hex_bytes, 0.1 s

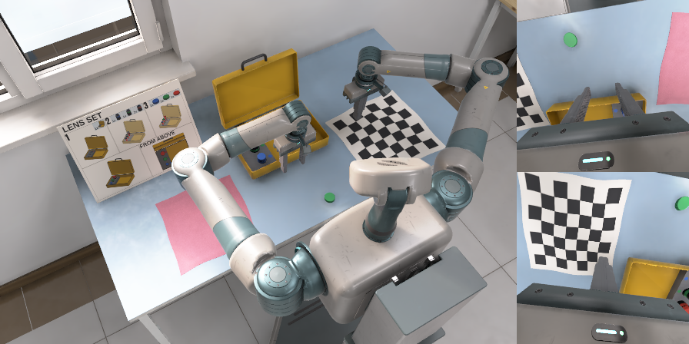R 312 1304 1067, 0 100 0, -88 0 -48, 0. L 79 1332 883, -1 100 1, -88 0 -48, 60. Base. Camera 1432, -2 84 54, 100 3 0

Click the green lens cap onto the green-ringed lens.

800800800800800800FF38FA77580580080080087E800800800
